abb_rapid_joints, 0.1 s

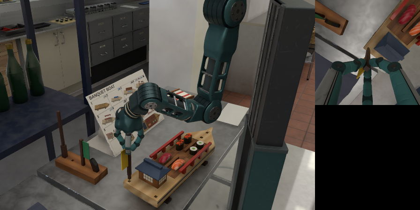R joints -41 0 122 -39 -98 -132, 361 143 218, 4 -5 -100, -93 37 -6, 9, tips 0 -13 151, 11 6 152, -11 6 152. Torso joints 843. Base. Camera 165 970 831, 11 -88 -46, -99 -13 2
MoveAbsJ [-41.1,-0.4,122.4,-38.6,-97.8,-131.7], vmax, fine, tool0;
g_MoveTo 9.3;
Set_thumb [0.0,-13.3,151.3];
Set_index [11.0,6.3,151.9];
Set_middle [-11.1,6.4,152.2];
Set_torso [842.8];
Set_base [0.0,0.0,0.0];

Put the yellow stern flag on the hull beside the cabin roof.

MoveAbsJ [-41.1,-0.7,121.9,-38.6,-97.3,-131.2], vmax, fine, tool0;
g_MoveTo 0.0;
Set_thumb [0.0,-2.3,145.7];
Set_index [-5.1,-0.7,142.9];
Set_middle [5.9,-4.6,141.1];
Set_base [0.1,0.0,0.0];
